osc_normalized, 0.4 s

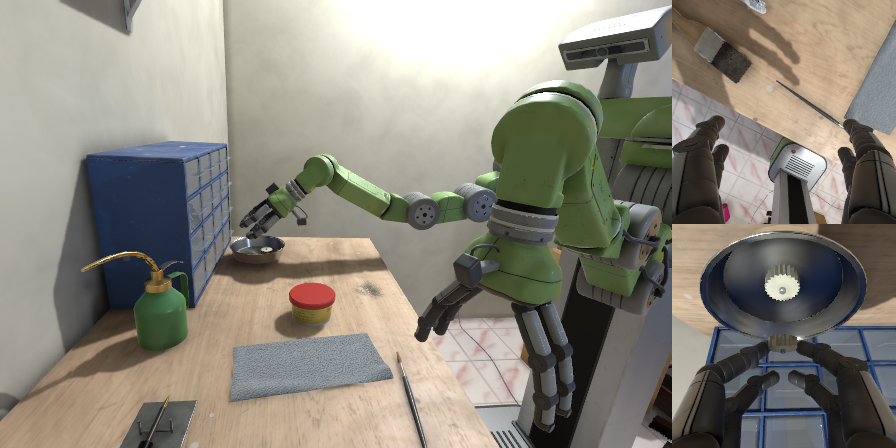R 860 -164 89, 76 3 -64, -4 100 0, 27, tips 18 -22 146, 18 21 146, -18 12 144, -18 -13 144. L 524 434 127, 8 4 -100, 46 -89 0, 126, tips 18 74 147, 18 -74 147, -18 -74 147, -18 74 147. Camera 739 729 376, -12 -95 -29, -99 11 5

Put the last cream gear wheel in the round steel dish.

[0.000, 0.008, -0.021, 0.000, 0.000, 0.000, 0.80, 0.000, 0.000, 0.000, 0.000, 0.000, 0.000, 0.000, 0.000, 0.000, 0.000, 0.000, 0.000, 0.000, 0.000, 0.000, 0.000, 0.000, 0.000, -1.00, 0.000, 0.000, 0.000, 0.000, 0.000, 0.000, 0.000, 0.000, 0.000, 0.000, 0.000, 0.000]
